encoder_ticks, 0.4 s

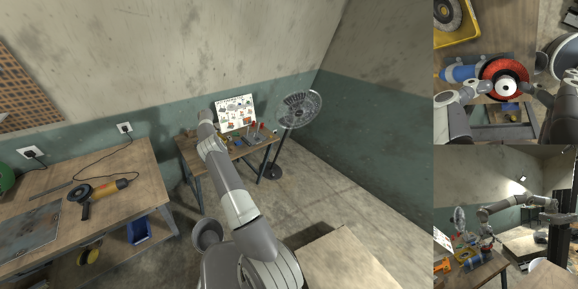R joints -19 72 -35 41 9 87 137, 813 96 116, 0 0 -100, -97 -23 0, 47, tips 0 -36 157, 30 117 163, 0 34 160, -30 115 165. Torso joints 820. Base. Head -8 43. Camera 23 145 875, 73 -11 -68, -15 -99 0
1833,2871,1652,2512,2148,3042,3612,47,0,-36,157,30,117,163,0,34,160,-30,115,165,820,0,0,2048,1951,2532

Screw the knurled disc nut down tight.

1866,2856,1752,2506,2056,3029,3109,47,0,-36,158,30,125,157,0,35,160,-30,121,161,820,0,0,2048,1953,2532
